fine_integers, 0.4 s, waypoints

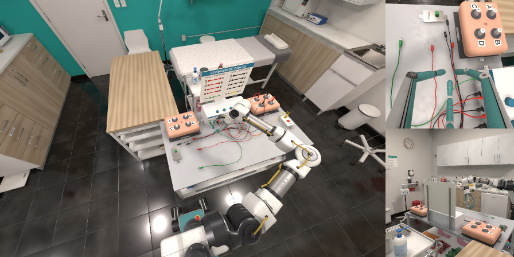R 603 -333 149, 14 39 -91, 84 -53 -9, 26, tips 0 -20 199, 16 10 199, -17 10 199. Base. Camera 143 -29 976, 53 -14 -84, -27 -96 0
60300,-33260,14911,-24828,-13416,-4593,2586,0,-1957,19948,1639,965,19944,-1662,1002,19942,0,0,0

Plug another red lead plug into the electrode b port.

57599,-29552,11540,-24627,-7058,-2487,2647,0,-2028,19953,1631,950,19946,-1693,1009,19909,2,17,1
